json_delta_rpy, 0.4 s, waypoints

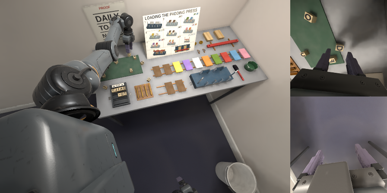R 274 -280 778, 0 0 -100, 0 -100 0, 94. L 345 728 864, -13 -22 -97, 66 71 -25, 46. Base. Head 66 69. Camera 183 51 1564, 15 33 -93, 91 -41 0

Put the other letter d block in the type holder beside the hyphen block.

{"right": {"position": {"x": 0.0, "y": 0.0, "z": -4.0}}, "left": {"position": {"x": 0.0, "y": 0.0, "z": -5.0}}}
